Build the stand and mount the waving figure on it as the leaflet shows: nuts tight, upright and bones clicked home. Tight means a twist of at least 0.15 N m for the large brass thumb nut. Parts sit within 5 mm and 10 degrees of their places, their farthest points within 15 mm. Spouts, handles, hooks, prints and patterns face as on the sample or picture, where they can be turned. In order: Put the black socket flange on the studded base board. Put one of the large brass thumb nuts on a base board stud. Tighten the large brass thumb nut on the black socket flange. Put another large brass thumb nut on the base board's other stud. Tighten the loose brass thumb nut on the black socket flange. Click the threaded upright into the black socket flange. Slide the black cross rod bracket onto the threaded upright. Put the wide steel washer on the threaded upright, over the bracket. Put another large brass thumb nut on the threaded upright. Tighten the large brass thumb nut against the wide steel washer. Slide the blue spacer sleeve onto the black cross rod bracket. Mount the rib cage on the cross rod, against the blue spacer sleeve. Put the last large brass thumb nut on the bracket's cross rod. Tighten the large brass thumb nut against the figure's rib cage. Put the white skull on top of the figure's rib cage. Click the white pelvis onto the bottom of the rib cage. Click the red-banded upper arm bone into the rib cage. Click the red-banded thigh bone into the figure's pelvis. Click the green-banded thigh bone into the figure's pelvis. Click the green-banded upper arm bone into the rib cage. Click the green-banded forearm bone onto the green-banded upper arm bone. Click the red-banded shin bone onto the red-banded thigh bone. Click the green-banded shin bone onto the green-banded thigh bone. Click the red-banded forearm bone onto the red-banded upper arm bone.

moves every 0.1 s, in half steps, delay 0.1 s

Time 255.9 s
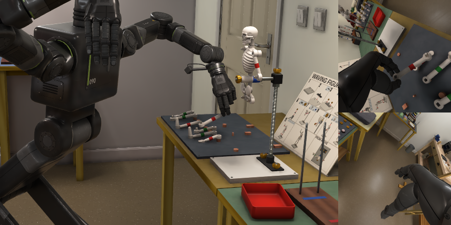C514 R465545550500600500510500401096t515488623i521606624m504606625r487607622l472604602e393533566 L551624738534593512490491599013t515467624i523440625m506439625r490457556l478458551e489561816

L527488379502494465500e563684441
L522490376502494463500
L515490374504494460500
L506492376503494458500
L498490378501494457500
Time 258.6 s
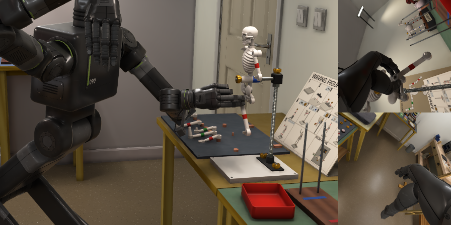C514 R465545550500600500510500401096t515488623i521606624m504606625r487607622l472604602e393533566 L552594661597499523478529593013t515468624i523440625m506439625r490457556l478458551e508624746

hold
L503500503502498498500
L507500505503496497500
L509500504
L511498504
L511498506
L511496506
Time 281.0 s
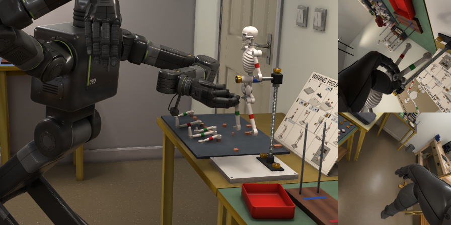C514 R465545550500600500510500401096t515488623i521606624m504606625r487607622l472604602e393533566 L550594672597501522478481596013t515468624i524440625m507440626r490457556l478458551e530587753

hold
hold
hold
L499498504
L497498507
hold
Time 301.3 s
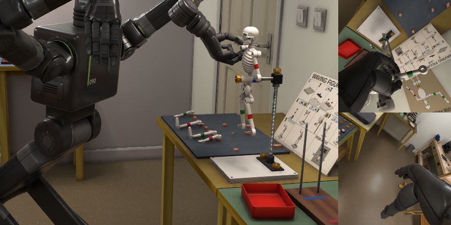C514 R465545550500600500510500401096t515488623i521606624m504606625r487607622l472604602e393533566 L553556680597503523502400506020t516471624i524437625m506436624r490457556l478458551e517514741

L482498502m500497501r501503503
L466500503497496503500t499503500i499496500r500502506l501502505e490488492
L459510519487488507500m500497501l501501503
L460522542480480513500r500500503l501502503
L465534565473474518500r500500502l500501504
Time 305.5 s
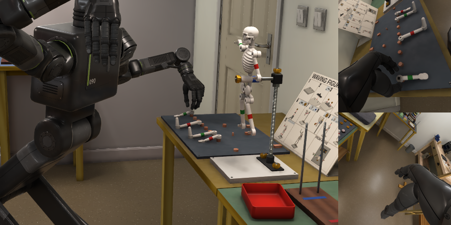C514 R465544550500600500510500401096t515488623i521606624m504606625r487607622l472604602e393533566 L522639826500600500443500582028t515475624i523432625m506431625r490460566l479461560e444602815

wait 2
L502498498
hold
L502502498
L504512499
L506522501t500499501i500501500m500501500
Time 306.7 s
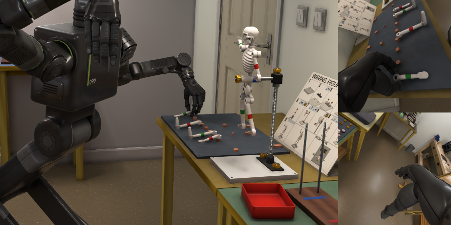C514 R465544550500600500510500401096t515488623i521606624m504606625r487607622l472604602e393533566 L523645826500600500444500583026t515474624i523433625m506432625r490460566l479461559e444604814

Lt500498500i500503500m500503500
Lt500496500i500504500m500505500
Li500504500m500505500
Lt500496500i500505500m500505500
Lt500497500i500505500m500505500
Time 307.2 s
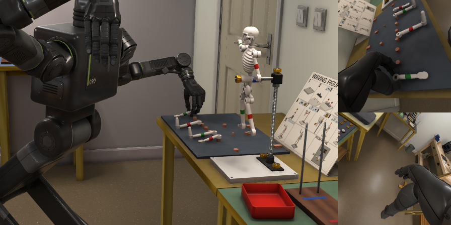C514 R465544550500600500510500401096t515488623i521606624m504606625r487607622l472604602e393533566 L523645826500600500444500583017t515470624i523438625m506438626r490460566l478461560e444604814

Lt500501500i500505500m500501500
Li500505500
Lt500494498i500501499m500503498l500500499
Lt501486496i499503498m500506497r500500497l500500497
Lt501488497i499502498m500505498l501500497
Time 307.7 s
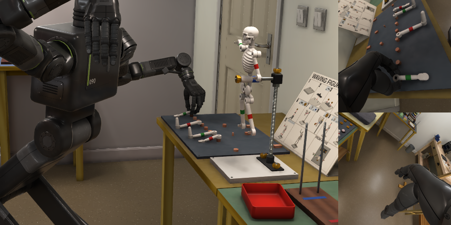C514 R465544550500600500510500401096t515488623i521606624m504606625r487607622l472604602e393533566 L523645826500600500444500583014t515469624i524441625m506440625r490460565l478461559e444604814

Lt501489497i499504498m500506498r500500497
Li499505499r500500497l501499498
Lt501489497m500507498l501500498
Lt501488497r500500497l500500498
Li499505498m500507497r500500497l500500498
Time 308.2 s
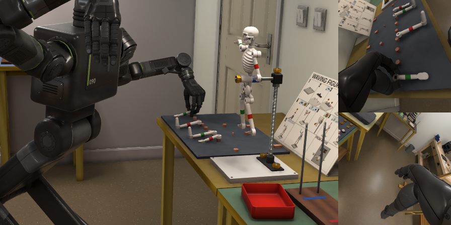C514 R465544550500600500510500401096t515488623i521606624m504606625r487607622l472604602e393533566 L523645826500600500444500583013t516469624i523441625m506440626r490460561l479460555e444604814

L502496498t501487497i499506498l500500498
L502480498t501487496r500499498l500499498
L503462493502504500500t501486496r500499498l500499498
L509454476510514500500m499508497
L515454456519526502500r500499499l500499499e512482510
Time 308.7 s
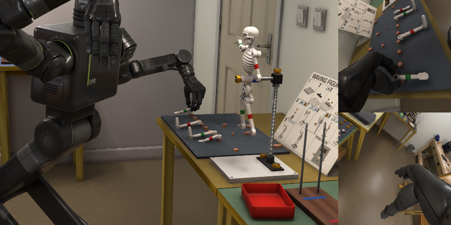C514 R465544551500600500510500401096t515488623i521606624m504606625r487607622l472604602e393533566 L523639824500600503447498585013t516468624i523441625m506440625r490459557l478459552e444602815

L520452434528536504500t501486496l500499499e521476514
L522452423529540504500t501485495m500508496r500499499e528470516
L524452415531540503500i499507497r499499499e537462519
L525452410529540504500r499498499e545462517
L523454407529540504500t501485495m500509496e557456516
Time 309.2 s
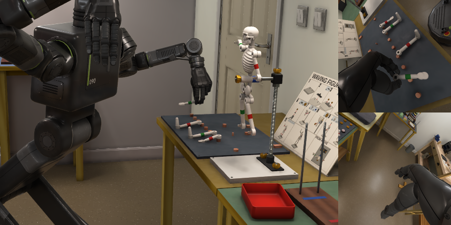C514 R465544550500600500510500401096t515488623i521606624m504606625r487607622l472604602e393533566 L529627805503596529479473594012t516468624i524441625m506440625r490458556l478458551e453593819

L520454405529540504500t501484495e565450514
L520454404531540501500e574442510
L518454404529538502500e586438502
L516456404529538502500
L514454407529538500500
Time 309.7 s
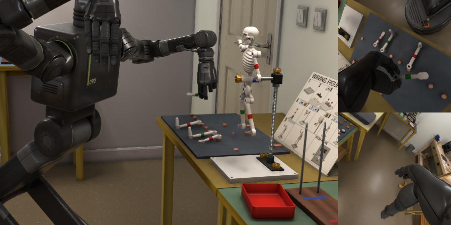C514 R465544550500600500510500401096t515488623i521606624m504606625r487607622l472604602e393533566 L534615782516585551511447584012t516468624i524441625m506440625r490457556l478458551e473578821

L512454407531540499500
L510452408531540499500
L507452410531538499500
L503450413530538497500
L502448416532538497500e589410421
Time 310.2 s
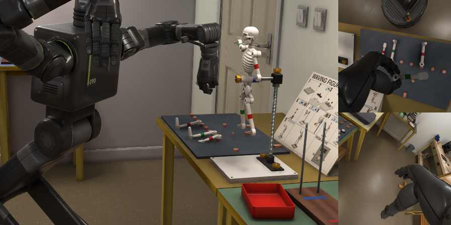C514 R465545550500600500510500401096t515488623i521606624m504606625r487607622l472604602e393533566 L537602758538568563536426557012t516468624i524441625m506440625r490457556l478458551e499555809

L500446418533540499500e580406409
L500446418533540499500
L499448420532538497500
L497446421532538497500
L495444423534538497500e530420387
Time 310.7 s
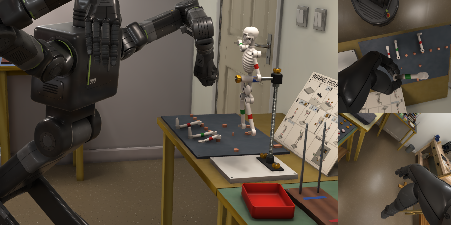C514 R465545550500600500510500401096t515488623i521606624m504606625r487607622l472604602e393533566 L537588737562547563548414518012t516468624i524442625m506440625r490457556l478458551e517534783

L496446425534538499500e511410383
L496444425536538496500e492406381
L496444427536538496500e479412384
L497444429536538496500e472426390
L500446433538536496500e462434394
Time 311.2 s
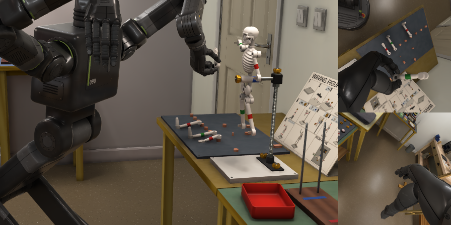C514 R465545550500600500510500401096t515488623i521606624m504606625r487607622l472604602e393533566 L537573717583526550543414473012t516468624i524442625m506440625r490457556l478458551e514512753

L500448436540534495500e458448401
L503448440542532497500e455458407
L506450445542530497500e458468419
L508454453542526495500e457472427
L508460463538522496500e467484442
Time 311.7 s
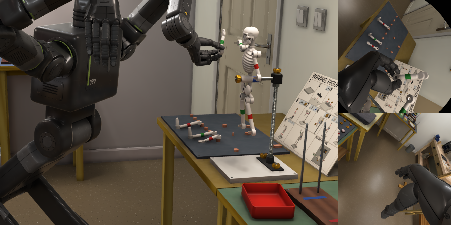C514 R465545550500600500510500401096t515488623i521606624m504606625r487607622l472604602e393533566 L539559700595507531527431433012t516468624i524442625m506440625r490457556l478458551e503501730

L510468471532518497500
L514476481528514498500
L521486493518508498500
L523494503
L515496505
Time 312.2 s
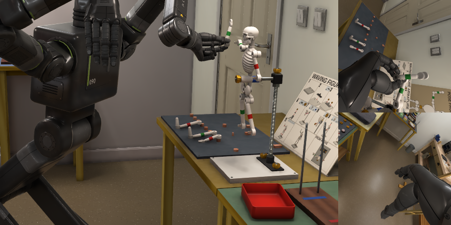C514 R465545550500600500510500401096t515488623i521606624m504606625r487607622l472604602e393533566 L543554695598500522519446418012t516468624i524442625m506440625r490457556l478458551e501501725

hold
hold
hold
hold
L499500504
L497500507
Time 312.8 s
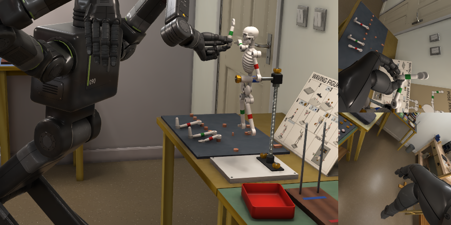C514 R465545550500600500510500401096t515488623i521606624m504606625r487607622l472604602e393533566 L544554695598500522519446418012t516468624i524442625m506440625r490457556l478458551e501501725

hold
hold
L499498504
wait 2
L503498503
L505496505502500502500
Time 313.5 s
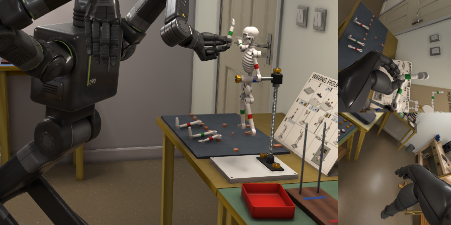C514 R465545550500600500510500401096t515488623i521606624m504606625r487607622l472604602e393533566 L543554696598500522519446418012t516468624i524442625m506440625r490457556l478458551e501501726

L508496507
L508496507500500502500
L510498506i499506499
L510498506
L510500506
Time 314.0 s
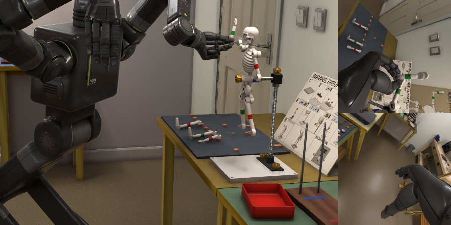C514 R465545550500600500510500401096t515488623i521606624m504606625r487607622l472604602e393533566 L546554697597501522519447418012t516468624i524441625m506440625r490457556l478458551e502501727

L509500504
L509498504
L509498504
L507498505
hold
